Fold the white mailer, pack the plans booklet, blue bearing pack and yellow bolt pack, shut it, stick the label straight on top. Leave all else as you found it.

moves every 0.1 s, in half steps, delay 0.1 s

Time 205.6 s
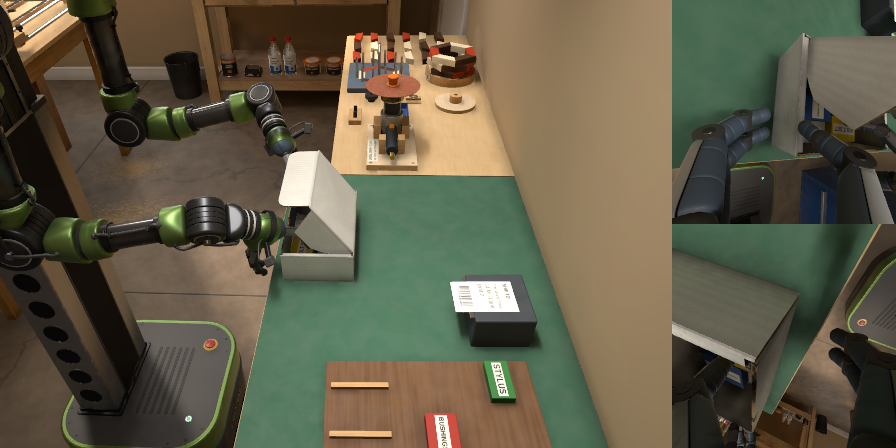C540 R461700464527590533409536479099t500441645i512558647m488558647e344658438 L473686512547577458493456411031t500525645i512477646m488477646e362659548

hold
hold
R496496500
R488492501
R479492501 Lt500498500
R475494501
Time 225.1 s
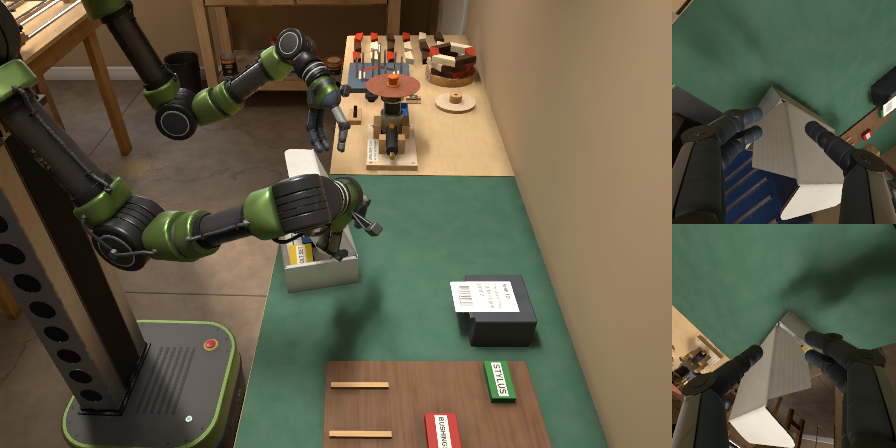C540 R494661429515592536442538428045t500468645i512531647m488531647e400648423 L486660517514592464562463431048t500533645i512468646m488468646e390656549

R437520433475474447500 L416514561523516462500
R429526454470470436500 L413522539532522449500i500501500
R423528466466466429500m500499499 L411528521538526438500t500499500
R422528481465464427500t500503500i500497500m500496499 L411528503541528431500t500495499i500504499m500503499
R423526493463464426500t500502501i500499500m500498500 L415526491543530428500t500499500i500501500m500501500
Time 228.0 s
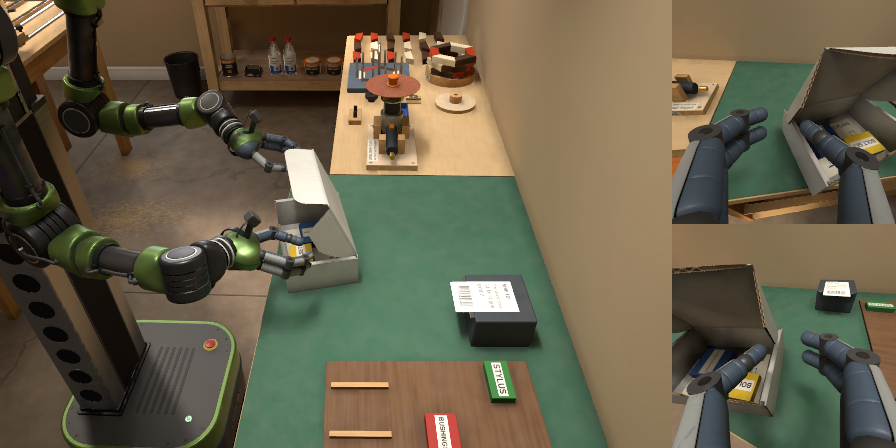C540 R474670437589534530532500405035t500473645i512525646m488526646e353659440 L467668509590534475473500404029t500523644i512477646m488476646e337655553

R542480532m500496501 L539484470t500497501i500504501m500503501
R540478527t500502501i500497501m500497501 L532486476t500497501i500504501m500504501
R533482523t500503500i500496500m500496500 L523488480t500496500i500505500
R521486515t500504500i500495500m500494499 L514492489t500495500i500506500m500505500
Rt500504500i500495500m500494500 L505494494t500495500i500506500m500506500
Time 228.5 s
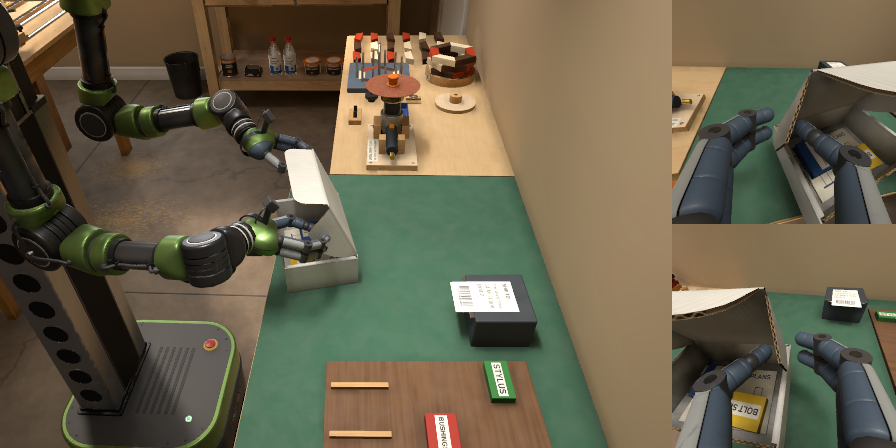C540 R482667442589534530532500405023t500479645i512519646m488520647e358659438 L474666504590534473471500404020t500519645i512482647m488481647e344657552

R503496504t500504500i500496500m500495500 Lt500495500i500506500
Rt500504500i500495500m500496500 L498498499t500495500i500506500m500505500
Rt500504500i500495500m500495500 Lt500495500i500506500m500506500
Rt500504500m500495500 Lt500495500i500506500m500506500
Rt500504500i500495500m500495500 Lt500495500i500506500m500506500
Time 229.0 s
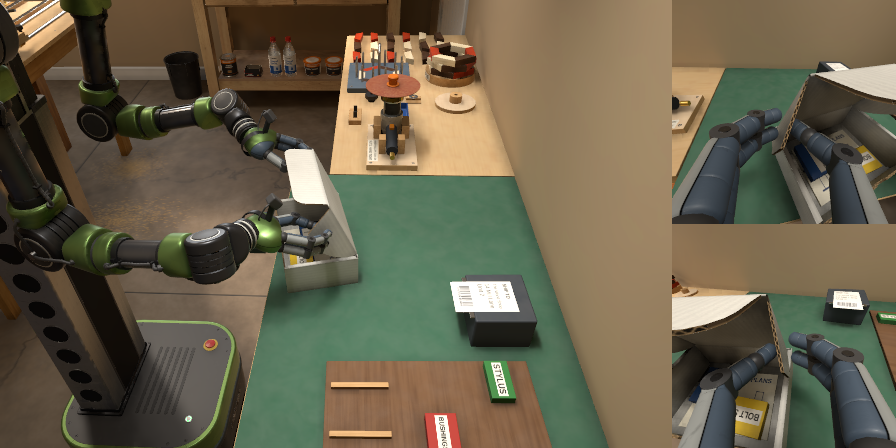C540 R482667442589534531532500405011t500485645i512512646m488513647e358659438 L474666504590534473471500404005t500512646i512491647m488489647e345657552

Rt500504500i500495500m500495500 Lt500499499i500503499m500502499
Rt500504500i500495500m500495500 Lt500492496i500506497m500507497
Rt500504500i500495500m500495500 Lt500484492i500511494m500513494
Rt500504500i500495500m500499500 Lt500480489i500514493m500517492
Rt500504498i500497498m500496498 Li500512494
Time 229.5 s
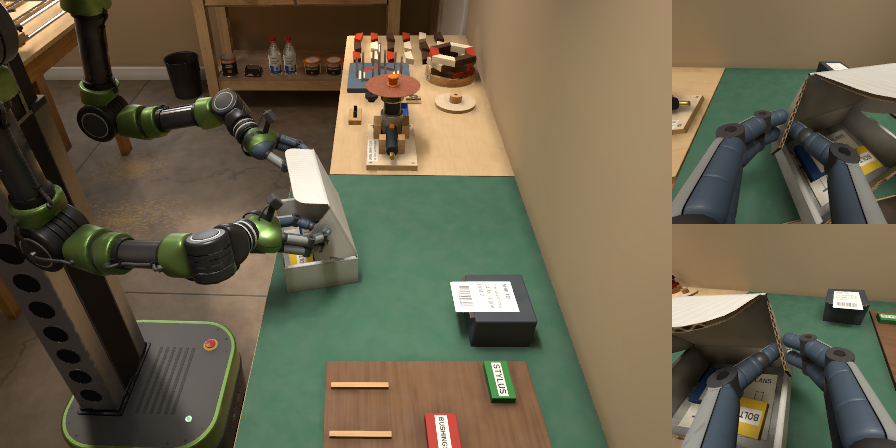C540 R483667442589534531532500405001t500489646i512506647m488509647e358659438 L475666504590534473471500404000t500509644i512496645m488490647e345657552

R499496502499500502500t500512494i500492496m500490495 L501496503i500512494m500517492
R502494501498502504500t500518490i500487493m500484492 L507494504501502503500t500482491
R506490501497504505500t500519490i500487493m500484492 L516490504502504505500
R511486501497506510500m500483492 L525488504504506511500
R515482501495508515500 L534484504505508516500
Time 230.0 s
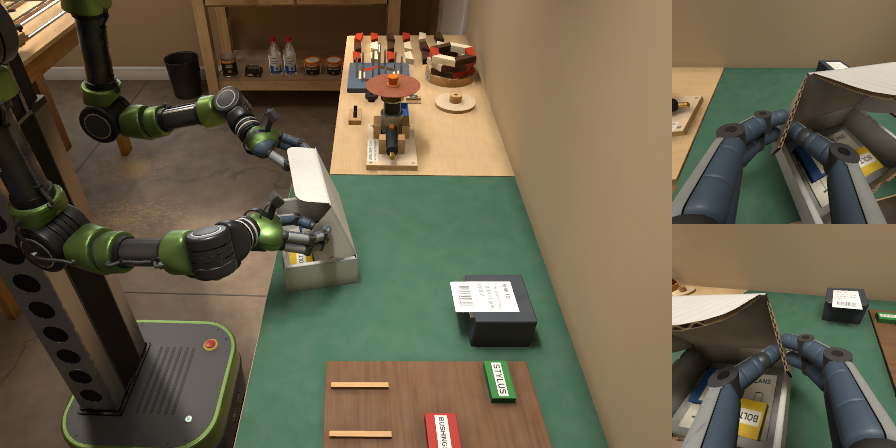C540 R483666442589537529531500405000t500491644i512504645m488508646e359659438 L477665504589537472469500405000t500508644i512496645m488491646e349658551

R517480502495510520500 L539482502506508519500
R519480503494512521500 L542482501507506521500
R517480502496514522500 L543482499507502521500
R514482503495516520500 L541484494506494519500
R511486505496518516500 L535486488504486518500
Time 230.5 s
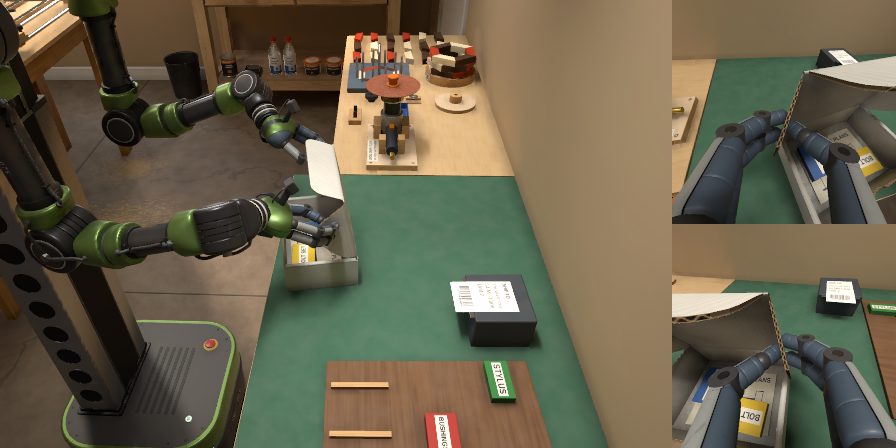C540 R487663442584550520523500403000t500491644i512505645m488507646e364659436 L485663504582550471467500406000t500508644i512496645m488491646e363659549

R505490507499520511500 L529490483503480513500
R500492509499522506500 L521494479503478508500t500483491i500514493
R496496509501522503500 L516496477501480503500
R493496510500520500500 L513496475500484500500
R495496511501518498500 L510498476500488500500
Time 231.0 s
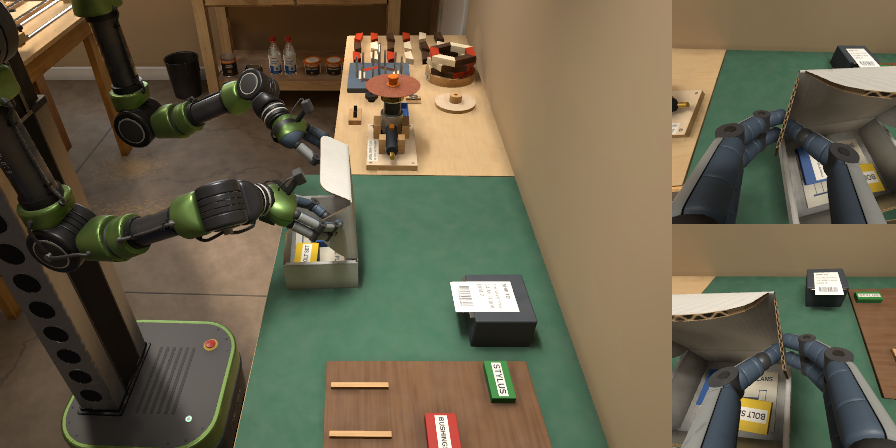C540 R488662443583555506507500400000t500492644i512506646m488506646e363659437 L491662500582555483480500402000t500508644i512495646m488492646e369659548

R495496511501516498500i500485493m500486494 L507498477500490500500
R497498510501514498500 L506498479500492500500
R497498510500512500500 L503498481500492500500i500516492m500514494
R497498510500508500500 L501498485500494500500
Ri500483492m500487494 L499498488500494500500
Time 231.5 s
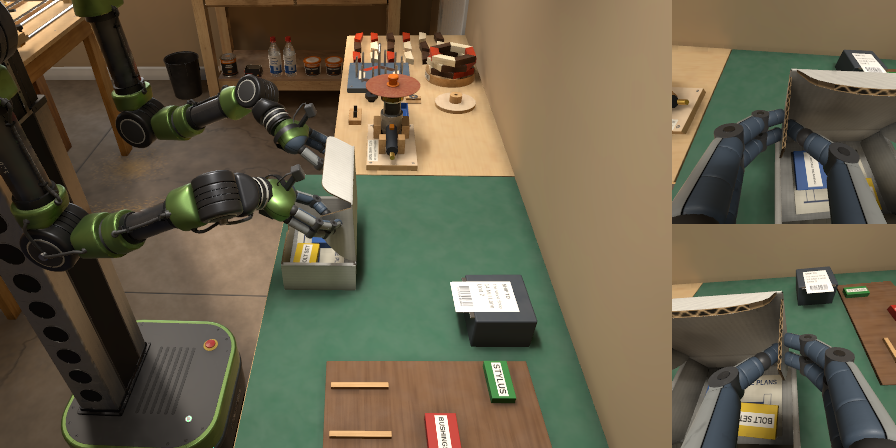C540 R488662444584555498498500400000t500491644i512507646m488505645e360659438 L492662497583555488486500401000t500508644i512494646m488493646e371659547

Li500518491m500512494
hold
hold
hold
R500498504500504500500t500517491i500485493m500489495 L497498492500494500500t500485492i500516492m500510495
R501498507500508500500t500515493i500486494m500491496 L496498487500488500500t500486494i500514493m500509496
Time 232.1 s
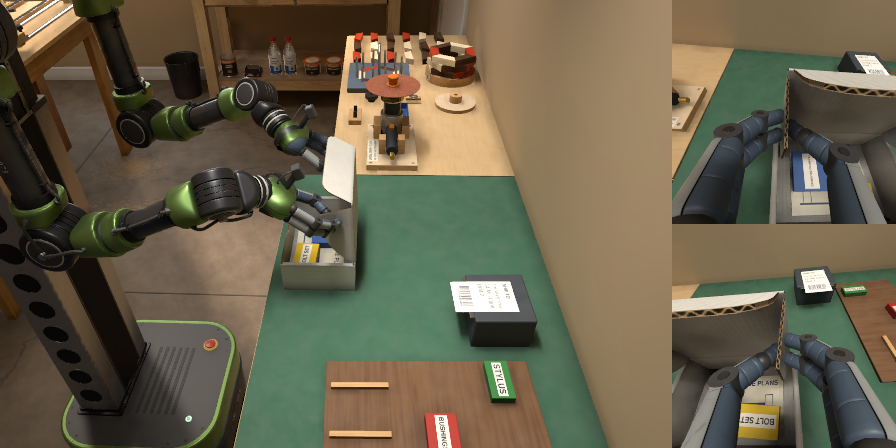C540 R488662445584555498497500400000t500491644i512507646m488505645e360659438 L492662496583555490488500401000t500508644i512494646m488494645e371659546

R494500508500508496500t500514493i500487494m500492496 L489500486500488496500t500488495m500508497
R485506508499506488500t500513494m500493497 L480504490499490488500t500489495i500513494m500507497
R477512506497504479500t500512494 L473512496499496479500
R470516505497500474500m500494498 L467516499497500474500t500490495m500506497
R466520505497498470500t500511495 L464520500499504470500i500515493
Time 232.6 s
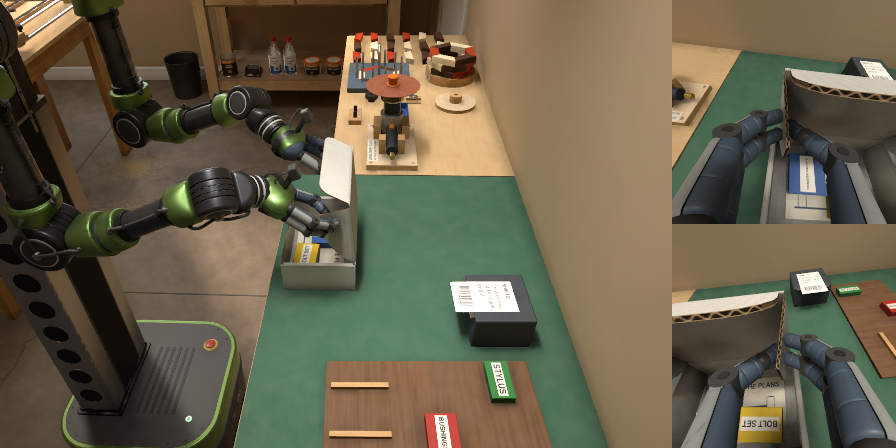C540 R486663445587549493491500400000t500491644i512507646m488505645e352659439 L490663495587550496496500400000t500508645i512492646m488493646e365659549

R464524504497494470500 L462524501499506470500t500491496i500514494
R463528502496492471500 L462530504498508472500
R464532500497490474500i500487494 L462532504497510474500i500513494m500505498
R467534499498490477500i500488495 L466536505498510477500
R469536500500490478500t500511495m500495498 L469538504500510478500m500504498
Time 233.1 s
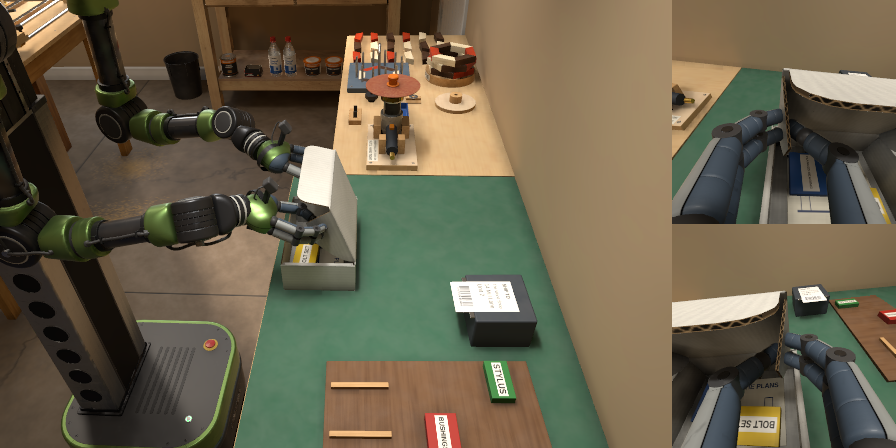C540 R480667446595532496495500400000t500491645i512508646m488505646e340658440 L483667495594532492491499400000t500508645i512492646m488493646e354658554

R472536502499492479500i500489496 L473538504499508479500i500514494
R477536502499492479500 L475536505498506481500
R481532502499494484500 L480534504499504484500
R485528499500496487500 L485530504500502487500
R491520500500498491500 L490522502
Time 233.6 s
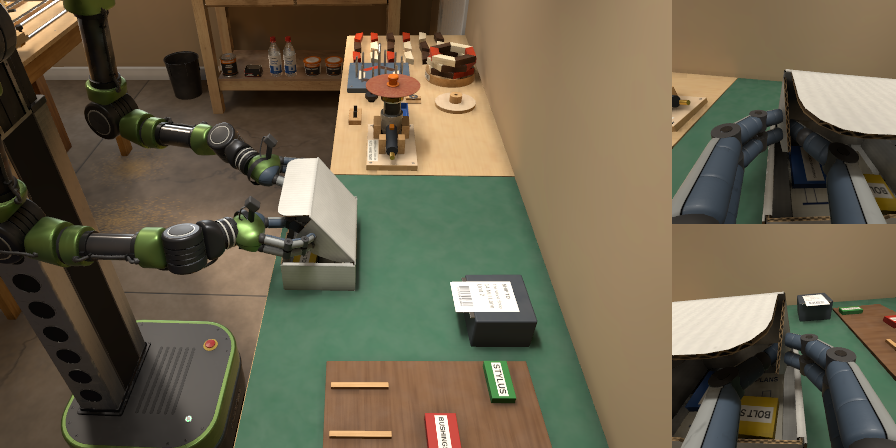C540 R475674446598517500500500400000t500491645i512508646m488506646e335657442 L478673496598517487487500401000t500508645i512492645m488493646e348657556

Ri500487495m500494497 L495514502
Li500515494
R499504502 L498506499500502500500
hold
hold
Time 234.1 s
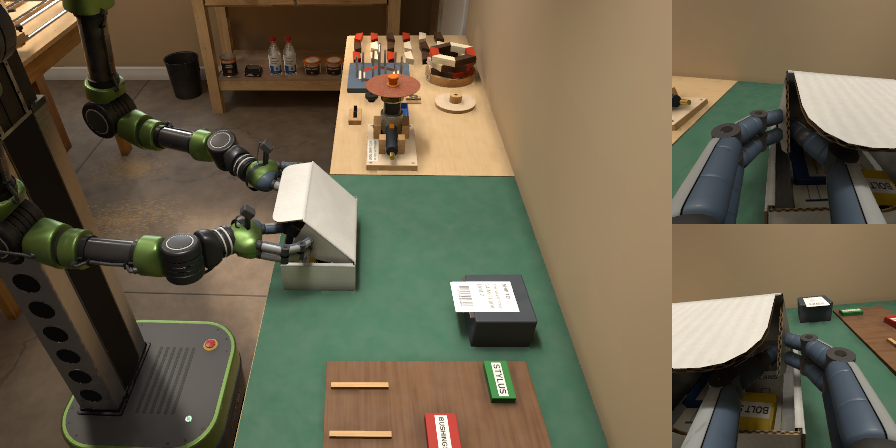C540 R474675445599515500500501400000t500491645i512508646m488506646e335657442 L478675496598515487487500401000t500508645i512493645m488493646e348657557

L500504500
hold
Rt500505498i500494498m500497499 Lt500495498i500507497m500502499
R500502500t500501500i500499500m500500501 L499504502t500499500i500500501m500500501
R499500497t500498500i500501500m500502500 L500502504t500502500i500498500m500498500
R500500496t500497500i500503500m500503500 Lt500503500i500498500m500497500
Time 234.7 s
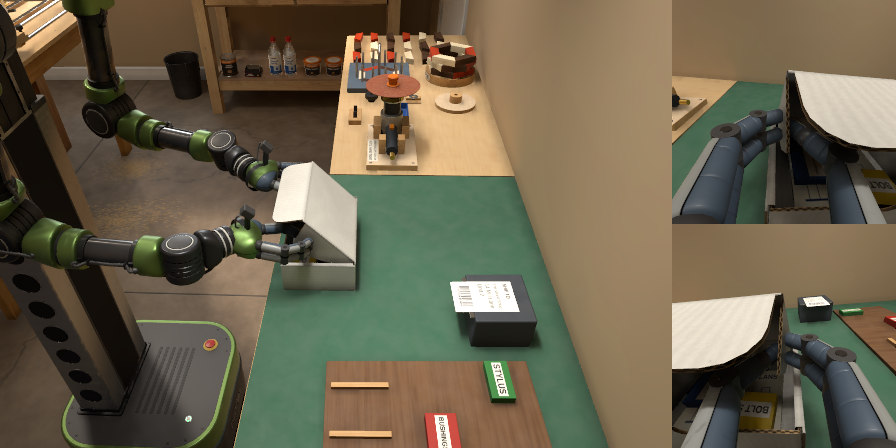C540 R474675445599515500500501400001t500490645i512509647m488507647e335657442 L478675496598515487487500401001t500509645i512491646m488492646e347657557

R498500495t500496499i500504499m500504499 L499500506t500501499i500500499m500500499
R498498495t500494500i500506500m500508500 L496500507t500502500i500499500m500499500
R487502496499504502500i500506500m500508499 L485500508t500510500i500489500m500490500
R471506499498510504500t500497501i500504501m500507500 L467502508t500512501i500488501m500487500
R456512503499516506500m500503500 L449504508m500489500
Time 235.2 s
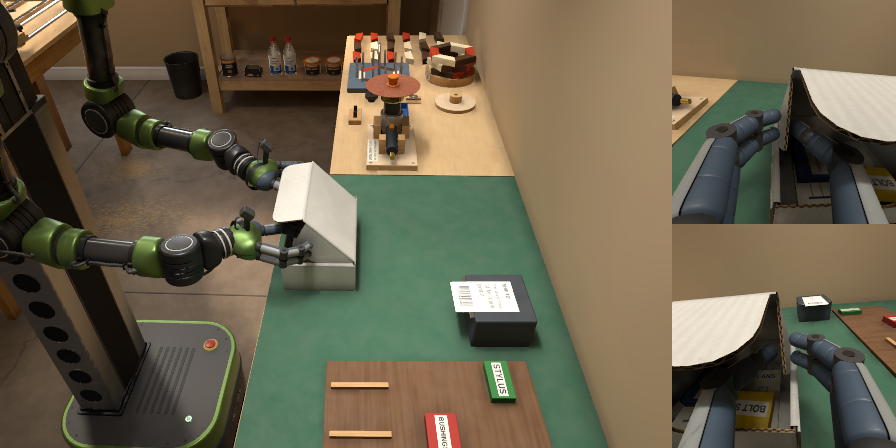C540 R473676444599516499499500400015t500484645i512515646m488516646e333656443 L476675498598516487486500401017t500518645i512483646m488484646e345657557

R446514505501520507500m500500501 L438506507
R448514496508522511500 L438504516498498504500t500507500i500493500m500494500
R458510481518522518500 L449500530496498507500t500507500i500493500m500494501
R470506461534522526500m500499500 L464494549491496513500
R484500443547522535500 L479490568488494519500
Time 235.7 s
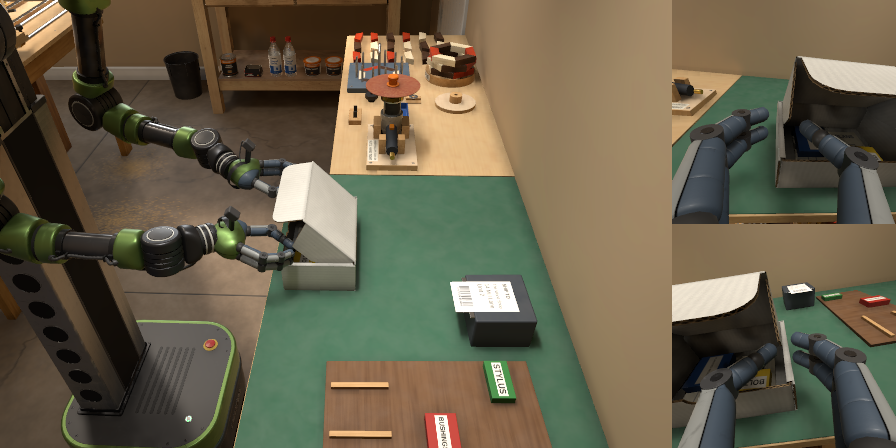C540 R464678441595529486483510402015t500483645i512516647m488516647e323653443 L465676503597520487488497401038t500528646i512473647m488473647e336654562

R497498438558522540500 L490480573485490526500t500507500i500493500m500493500
R509496446562522542500 L496468570480488535500t500510500i500489500m500489500
R521496463562522542500 L499450551474486543500
R528496480561520539500 L502434532471482550500t500506500i500494500
R531496491559520538500 L505418516467480557500
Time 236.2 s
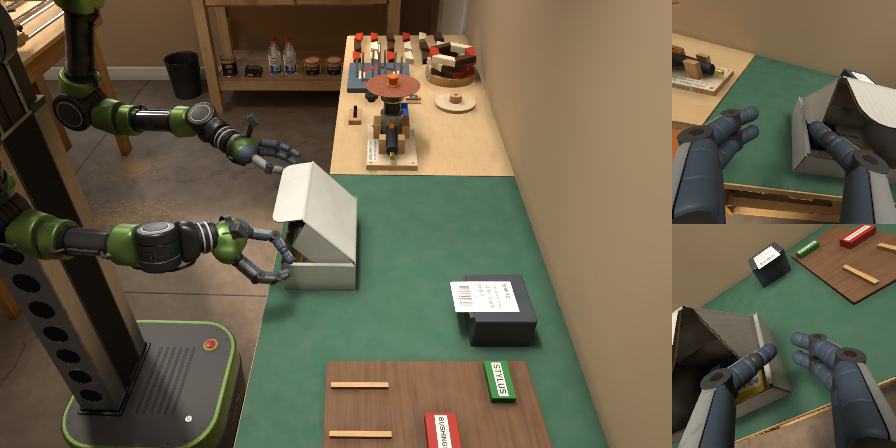C540 R466678432580559492462541417015t500483645i512516647m488516647e331655446 L464668514590543490499479402059t500538646i512463647m488463647e330652557

R535496497561520539500 L509404504462478566500
R537494498562522542500 L510400498458476571500t500505500i500496500m500495500
R538496499564522543500 L511406487459474569500t500504500
R539496497564522543500 L513420473463476564500i500496500
R539496497564522543500 L521442448469480554500
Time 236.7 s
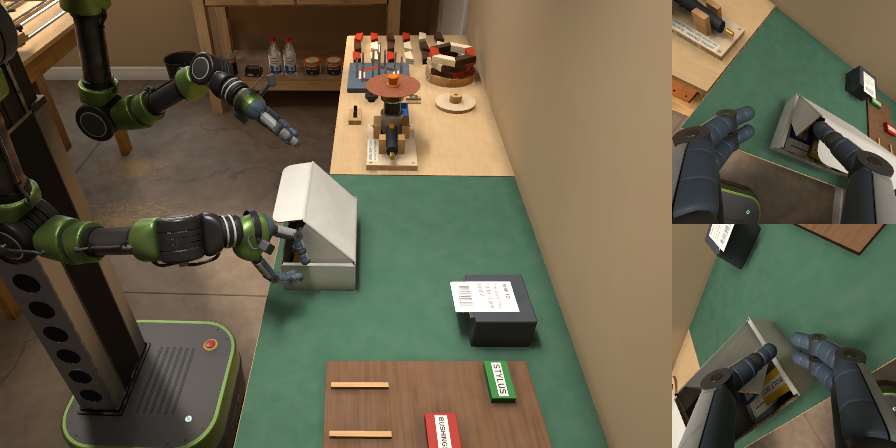C540 R473679432562578509440555442015t500483645i512516647m488516647e346658442 L466652512567573487525461411067t500542646i512459647m488459647e350658552

R539496497562522542500 L526462426474484543500
R538496501563520540500 L529478410479486537500
R534500504555518537500 L531486402481488533500
R531504513544514529500 L532490400482490531500
R526508524529510519500 L533492398481490529500
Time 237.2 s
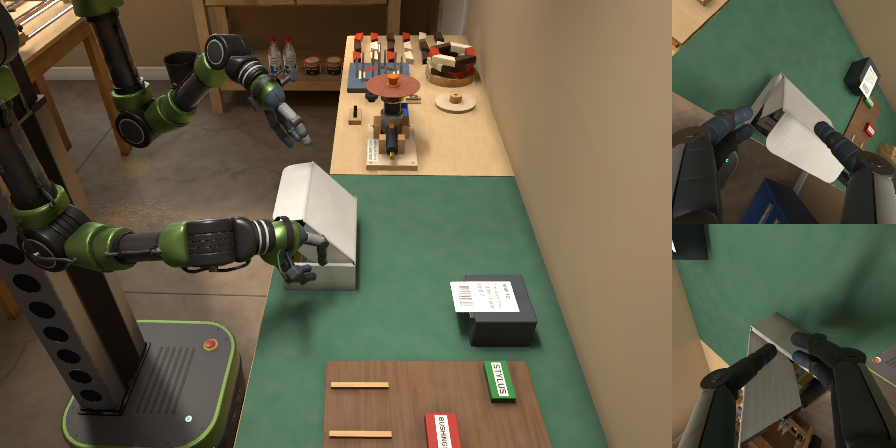C540 R480679433543583535419553474015t500483645i512516647m488516647e362659437 L472647495547586480544458421068t500543646i512458647m488458647e374659545

R520514532 L533492398481490529500
R513518533 L530492408483492525500
R507522526 L518494437488494519500
R503522517500500500500
L501498489
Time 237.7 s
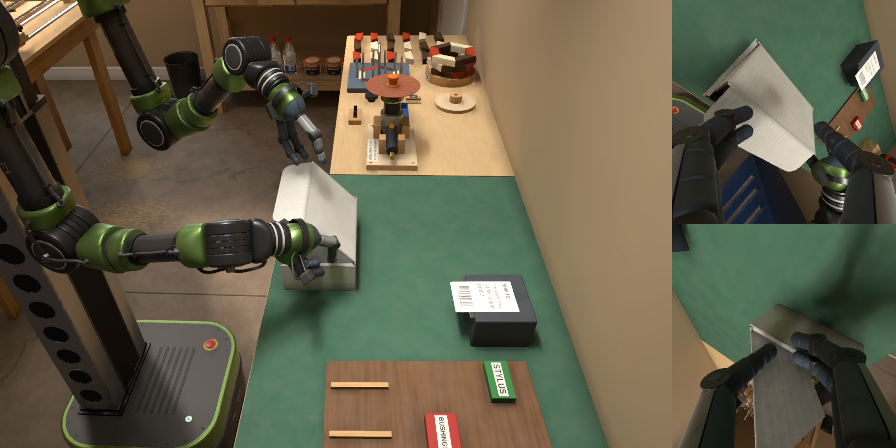C540 R483682438541582539417551479014t500483645i512516647m488514646e364659436 L478646479534590474555459428068t500543646i512458647m488458647e388656537

Rm500502501
Rm500504502
Rm500506502
Rm500507503
Rm500508503
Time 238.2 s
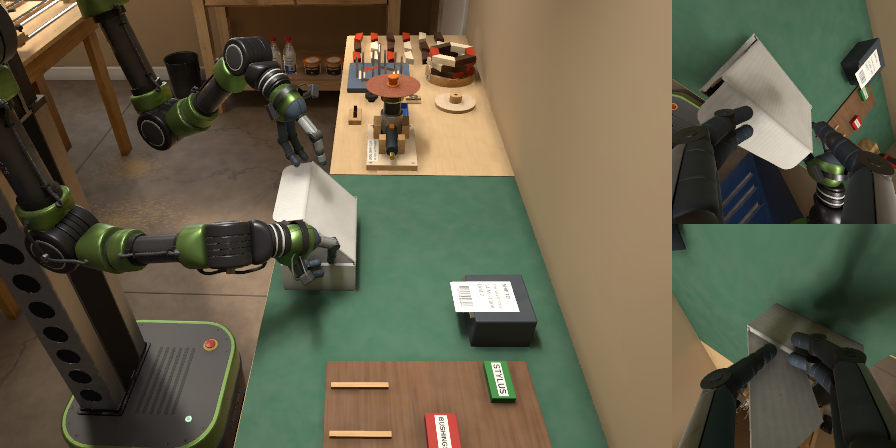C540 R483683438540583539417551479013t500483645i512516647m488512645e364659436 L478646479534590474555458428068t500543646i512458647m488458647e388656537

Rm500508504
Rm500509504
Rm500510504 L500498504
Rm500511504
hold
Rm500512505
Rm500513505
hold
Rm500514505 L499500502
L490508497
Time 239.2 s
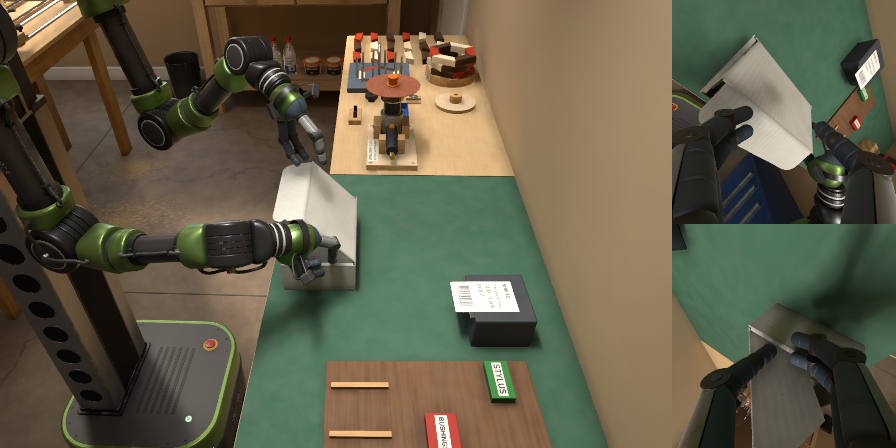C540 R483683438541582539417551479014t500483645i512516647m488513645e364659436 L478646479534590474555458428068t500543646i512458647m488458647e388656537

Rm500515505 L477522493
L464532487
Rm500516505 L459538484
L461540485
Rm500517505 L463542488
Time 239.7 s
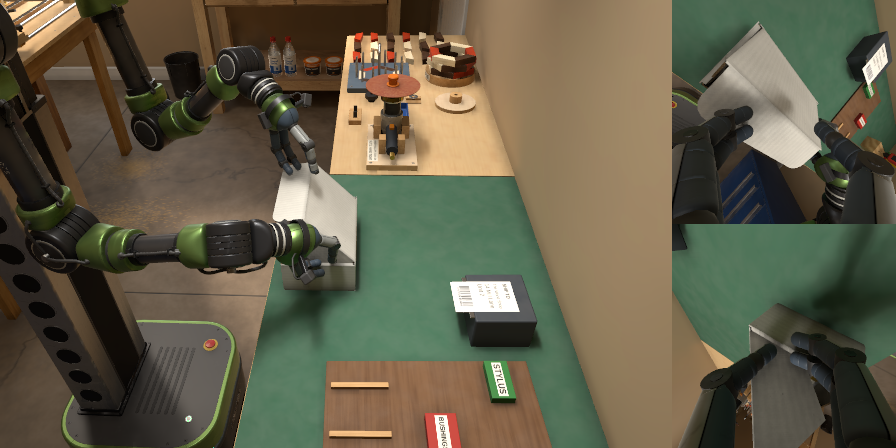C540 R483682438541582539417551479014t500483645i512516647m488514646e364659436 L472652476534590474555458428068t500543646i512458647m488458647e381657539

L470542494
Rm500518505 L474542498
L479542501
L484542501
Rm500519505 L487544503
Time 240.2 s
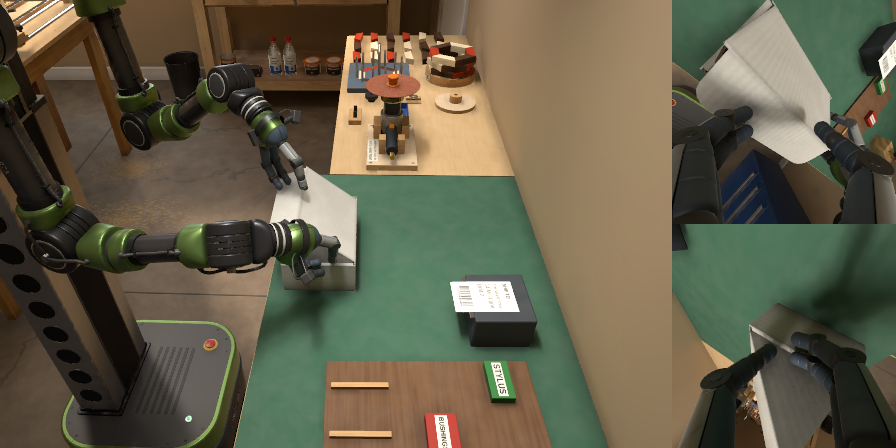C540 R483682438541582539417551479014t500483645i512516647m488514646e364659436 L467660476534590474555458428068t500543646i512458647m488458647e374659543

L492544503
Rm500520505 L499546502
L506544501
Rm500521506 L515542501
L522540500
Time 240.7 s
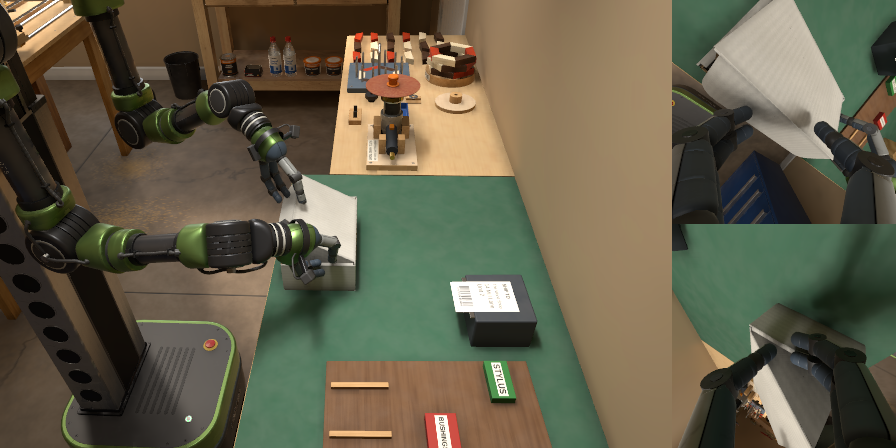C540 R484682438541582539417551479014t500483645i512516647m488514646e364659436 L467669475534590474556459428068t500543646i512458646m488458647e371659545

L521540499
Rm500522505 L515540501
L504542502
L494540504499500497500i500503501
Rm500523505 L489532504
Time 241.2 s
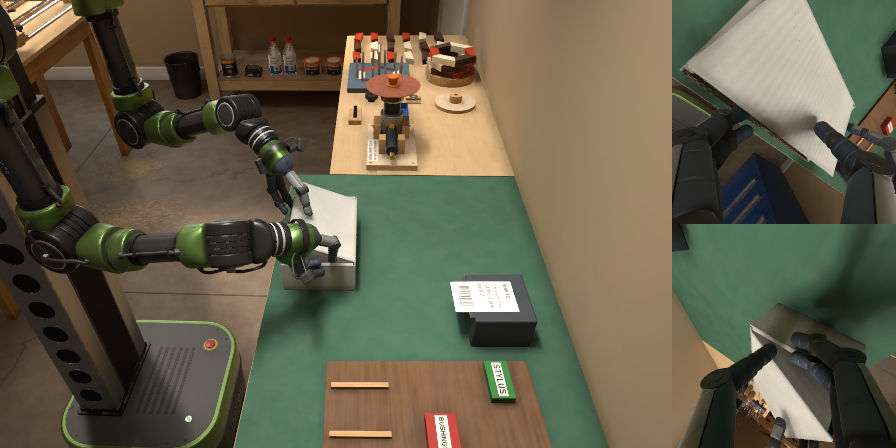C540 R484682438541582539417551479015t500483645i512516647m488514647e364659436 L469677475534591474556459428069t500543646i512455646m488458647e370659546

Li500504501
Li500505500
Rm500524504
Li500504500
hold
R496508500 L499504502t500502500i500500501m500496500
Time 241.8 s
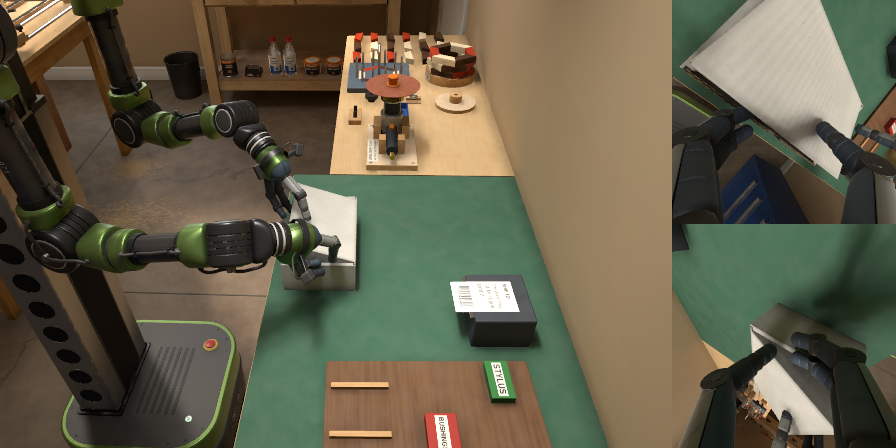C540 R484682438541582539417551479015t500483645i512516647m488515646e364659436 L468679476535590474556458428070t500545645i512457647m488458647e368659547

R496498487m500524505 L495504511i500499500
R495484470 L492504521t500502500m500497500
R494464450 L489504530t500501500i500497500
R493450434t500496500i500503500m500518502 L489502535i500495500
R495440424492498498500m500492497 L487502538i500494501
R499448421483494498500t500497500m500484496 L488504537t500498500i500493500
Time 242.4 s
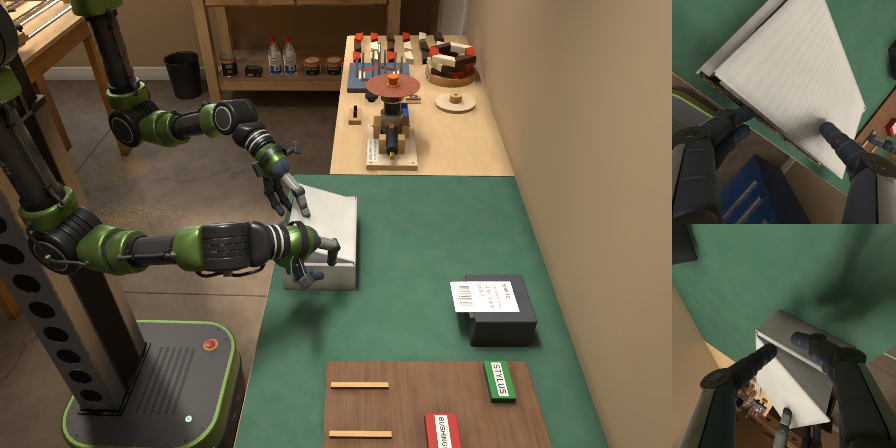C540 R483677430541582539417551479028t500482645i512517647m488538651e367659434 L467679480535590474555458428075t500549645i512459646m488455647e365659549

R509474428463488497500m500483496 L487510531t500497500
R517502439446482496500 L486516524t500496500i500493500
R526522448432476493500m500495499 L487524516i500496500
R531530455425472494500 L488528510t500495500i500501500
R534530459421468492500 L488532505t500495501
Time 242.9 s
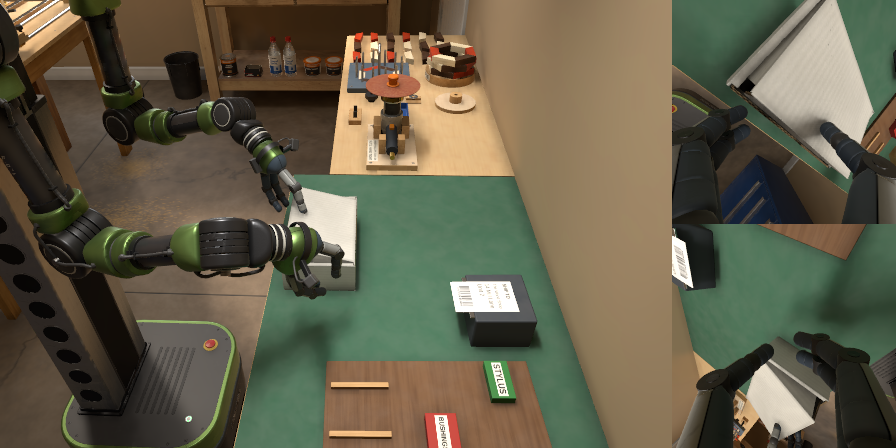C540 R487676415540590513423542452022t500480645i512519647m488519647e374657431 L464682485535590474555458428078t500549645i512452647m488455647e361659551

R535524462420464494500 L489534504t500494501
R538518465420462494500 L492532503
R539510470422460495500 L495528502
R541504476422458495500 L496526503
R543496481424456496500 L496522503t500497500
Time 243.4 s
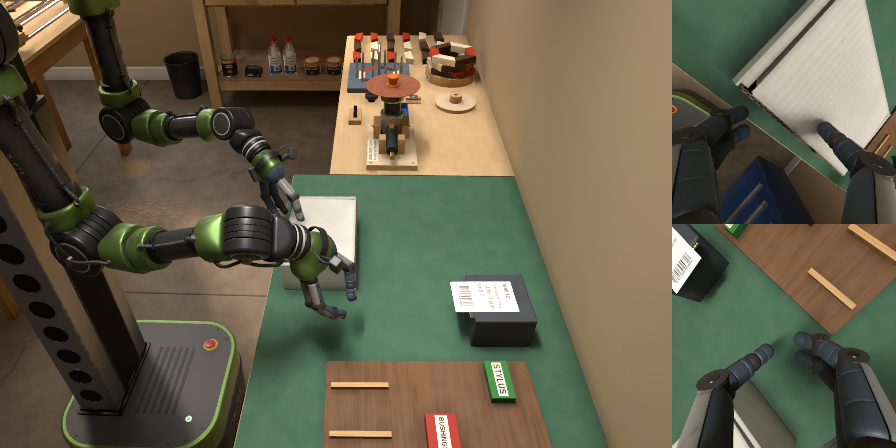C540 R494679408545587479439513422022t500480645i512519647m488519647e379656432 L463687485535590474555458428074t500546646i512454646m488455647e358659552

R543492486425454498500 L496516503
R545488491427452499500
R546486498427450499500 L497508501
R549482504428448500500 Lt500497500
R547482512429448503500
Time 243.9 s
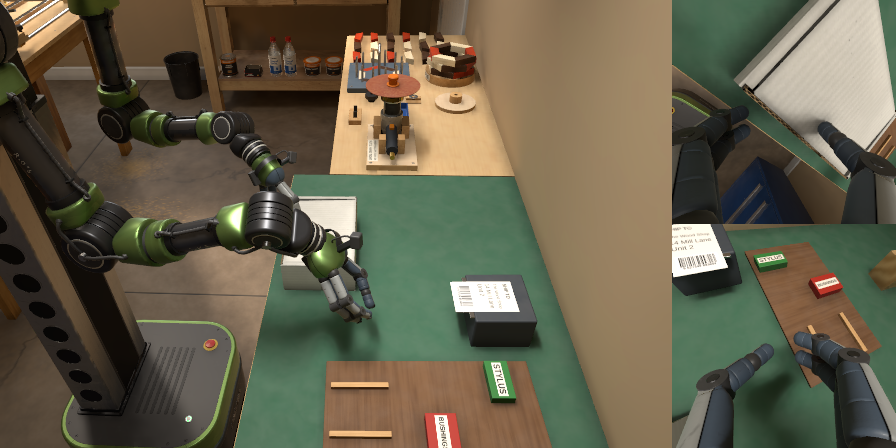C540 R503677405558568455467469411022t500480645i512519647m488519647e384655433 L463689485535590473555457429076t500547646i512454646m488455647e358659552

R548480520430446505500
R547480526430446505500 Lt500496500
R546480534432444506500
R543480539433444509500
R542482546435442510500
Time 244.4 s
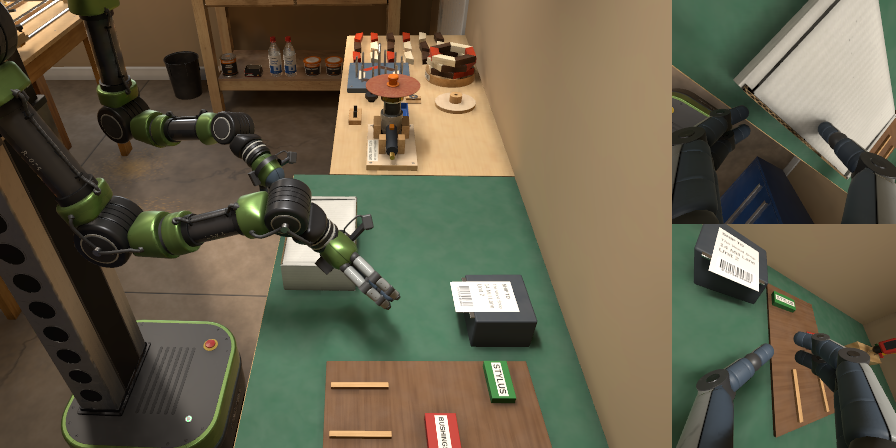C540 R514673409574547452500428430022t500480645i512519647m488519647e389653435 L463689485535590473555457429076t500547645i512454646m488455647e358659552

R540484549434442512500
R538488555436442513500
R535490560437442515500
R530496557443448516500
R520496541461464512500
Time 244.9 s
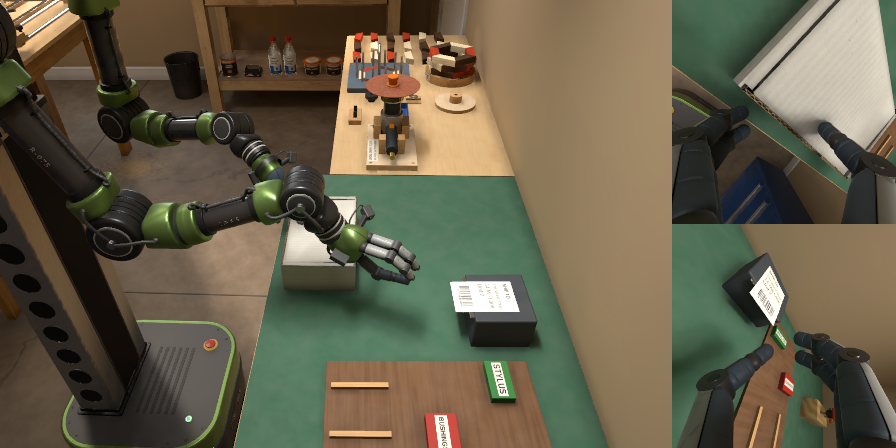C540 R523670421588534469529407479022t500480645i512519647m488519647e394652437 L463689485535590473555457429076t500547645i512454646m488455647e358659552

R509498522479480505500
hold
hold
hold
R517522493496500491500 L496486500
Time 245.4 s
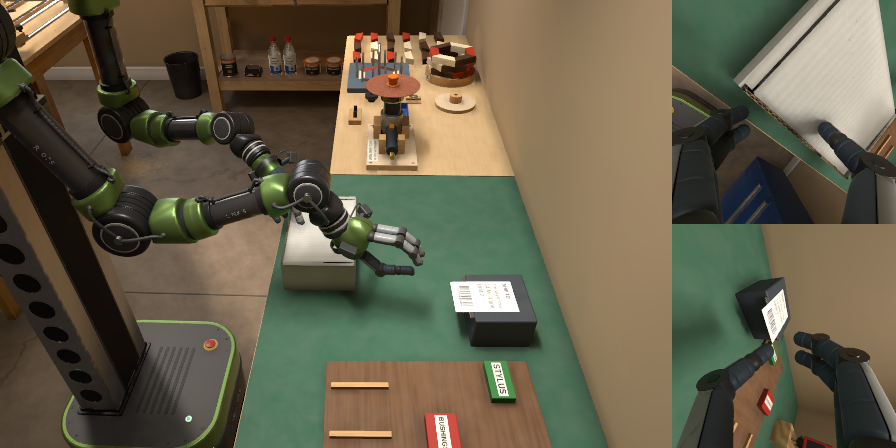C540 R524670424590534473533406490022t500480645i512519647m488519647e395651438 L463689485535590473555457429076t500547645i512454646m488455647e358659552

R535544484490500484500 L495468502
R551562479487500476500 L495446506
R554566478488500474500 L496430513t500499500
R553562479489500477500 L495420524t500502500
R551552483490500479500 L497416532502502501500t500496500i500504500m500504500
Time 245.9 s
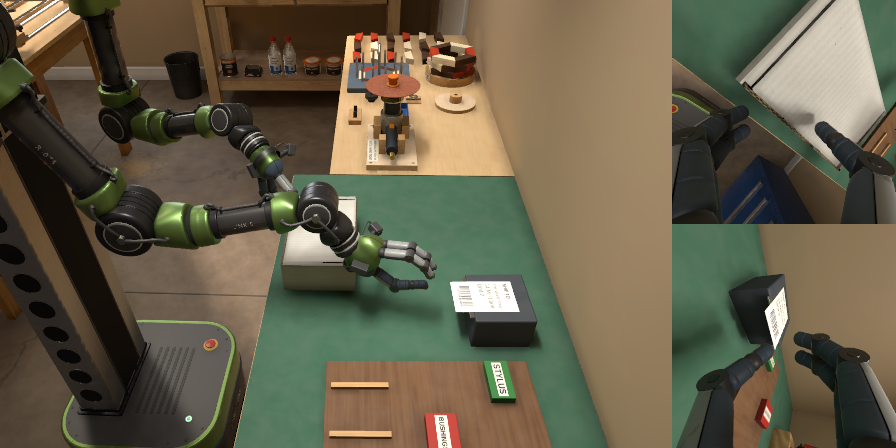C540 R532680421593521471521402496022t500480645i512519647m488519647e398650438 L463681486534590474555458428072t500543646i512454646m488455647e359659552

R547534486 L501424534504506502500t500488500i500512500m500512500
R546518489t500504500i500495500m500496500 L507440530504510504500i500512500
R539508493t500505500i500494500m500495500 L513462522506514505500t500488500i500512500m500512500
R532502494t500505500m500495500 L519478516510518507500t500488500i500512500m500512500
R522500496t500505500i500494500m500495500 L521488513513520506500t500488500i500512500m500513500
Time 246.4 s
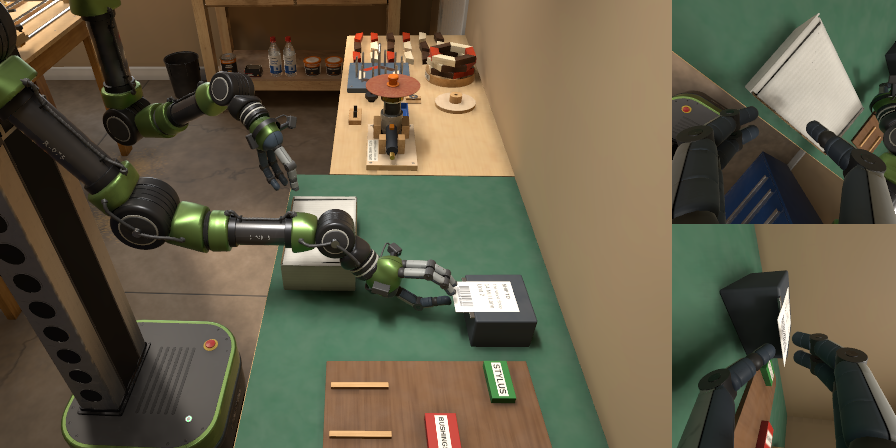C540 R542685418595513471514401500015t500483646i512515647m488516647e407645437 L464669492531591474552461424047t500531646i512467647m488467647e364659549

R515498496t500505500i500494500m500495500 L521492511513522506500t500488500i500512500m500513500
R507498499t500505500i500494500m500495500 L521494511513522506500t500495500i500512500m500513500
Rt500505500i500494500m500495500 L523496512513524506500t500495500i500511500m500506500
Rt500505500i500494500m500495500 L523496512512524508500t500496500i500505500m500506500
Rt500505500m500495500 L523496512512522508500t500498499i500501499m500502499
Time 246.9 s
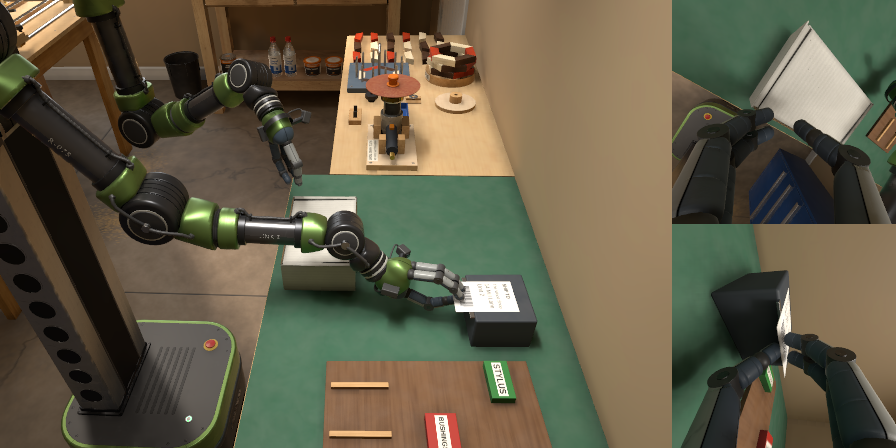C540 R545686418595513471514401500001t500490646i512507647m488509647e409643437 L468668495523595478541470414018t500518646i512483647m488483647e376659545

Rt500502499i500497498m500499499 L523494512512522508500t500495498i500502499m500506498
Rt500505497i500494497m500496498 L522494509513522506500t500499500i500501500m500501500
Rt500509494i500491495m500494496 L524496510513522506500t500496499i500503499m500503499
Rt500510495m500493497 L522496509513522506500t500494498i500505498m500504498
R497488501i500491496 L521496511512522508500t500491497i500507498m500507498
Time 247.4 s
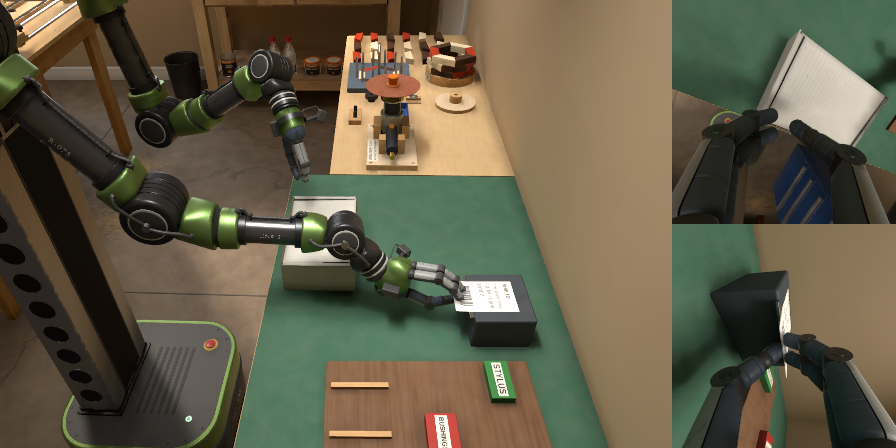C540 R545685418595513471514401499000t500492645i512506647m488506646e409643437 L473668497515597483528480406010t500514645i512486646m488487646e387656543

R495476502 L521494511512524508500t500503501i500499501m500498501
R495468502 L521494511512524508500
R495462502 L521494511513524506500
R493458501m500493497 L521494511513522506500
R493454501 L521494511513522506500
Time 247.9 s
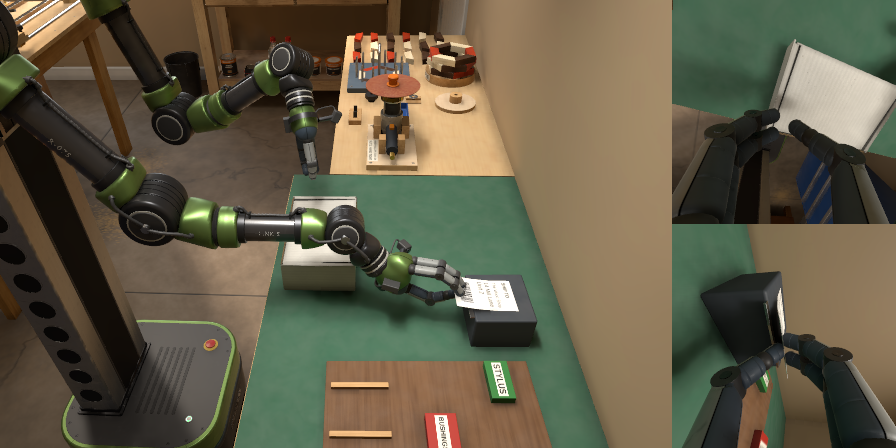C540 R544680418595514471514401499000t500493644i512506646m488506646e408644437 L478667499507599490512490401012t500515645i512486646m488487646e398653540

R491452500 L524496510512522508500
R487448503500498500500 L524496510512522508500
R477448506500492500500 L524496510512522508500
R462452513498482499500 L520494510511522505500
R435464523498462499500 L514494507507516504500
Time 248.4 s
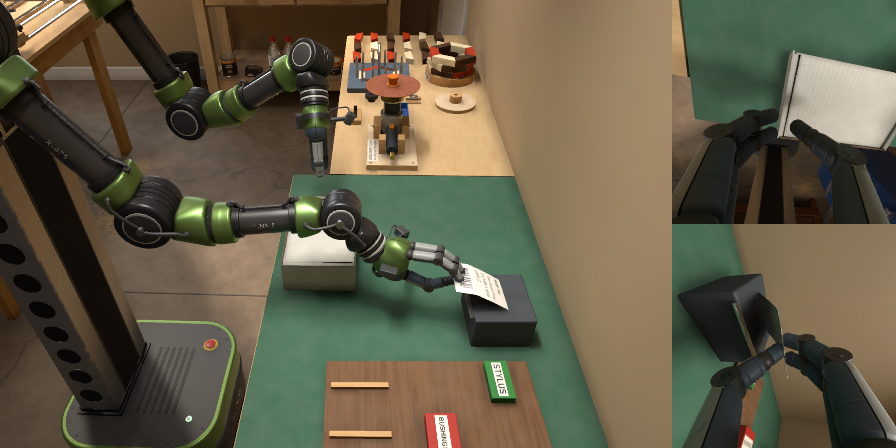C540 R542671418595514473514401500000t500493644i512506646m488506646e404647437 L483666501501600497499497400012t500515645i512486646m488486646e407649538

R411476536498444499500
R390486546500428500500
R380490552498418499500 L497498501
R377494555498412499500
R376494556498408499500
